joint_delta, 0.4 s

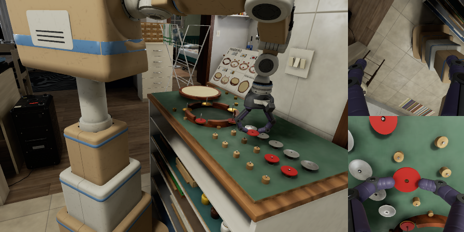R joints 75 101 -104 106 -61 -5 -25, 170 -575 954, 1 0 -100, -48 88 0, 34, tips 0 -25 130, 0 26 130. L joints -10 147 23 125 -53 44 -111, 292 339 1244, 0 0 -100, 0 -100 0, 126, tips 0 75 146, 0 -74 147. Torso joints 643. Base. Camera -533 -633 1290, 81 42 -40, 47 -88 3

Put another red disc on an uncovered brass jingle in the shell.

R497350541625433422709485t500508496i500488495 L500500501500500500501500
